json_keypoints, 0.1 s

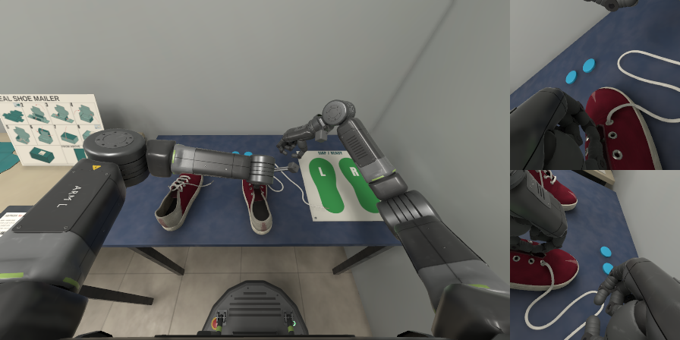R 559 -130 151, -7 4 -100, 47 88 0, 5, tips 18 32 106, 18 62 108, 6 43 74, -10 40 66, -22 39 60. L 487 -1 79, -1 5 -100, -98 -18 0, 0, tips 17 -40 107, 19 -51 109, 6 -44 68, -10 -41 60, -22 -41 54. Base. Head 0 46. Camera 101 -1 602, 65 0 -76, 0 -100 0
{"right": {"points": [567.2, -135.3, 270.7, 552.8, -141.4, 151.0, 564.8, -119.0, 151.1], "thumb": [17.6, 32.2, 106.0], "index": [17.7, 62.1, 108.4], "middle": [6.1, 43.1, 73.8], "ring": [-10.2, 40.2, 66.2], "little": [-21.6, 38.9, 59.5]}, "left": {"points": [488.3, -7.2, 198.7, 476.9, -2.6, 78.9, 496.6, 1.1, 78.8], "thumb": [17.3, -39.5, 107.2], "index": [19.1, -51.5, 108.9], "middle": [6.1, -43.7, 67.6], "ring": [-9.6, -41.3, 59.9], "little": [-21.5, -40.7, 54.4]}, "base": [0.0, 0.0, 0.000], "head": [-0.001, 0.800]}

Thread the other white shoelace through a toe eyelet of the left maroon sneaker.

{"right": {"points": [567.1, -135.2, 270.7, 552.8, -141.4, 151.1, 564.8, -119.0, 151.2], "thumb": [17.7, 32.3, 106.4], "index": [17.5, 61.7, 108.3], "middle": [5.8, 43.4, 73.2], "ring": [-10.3, 40.1, 65.5], "little": [-21.0, 38.9, 59.6]}, "left": {"points": [490.3, -0.2, 211.9, 476.4, 12.5, 92.9, 496.3, 16.8, 92.8], "thumb": [18.2, -43.4, 105.3], "index": [20.0, -47.3, 105.9], "middle": [6.1, -43.7, 67.8], "ring": [-10.5, -41.3, 59.1], "little": [-21.2, -40.7, 54.6]}}
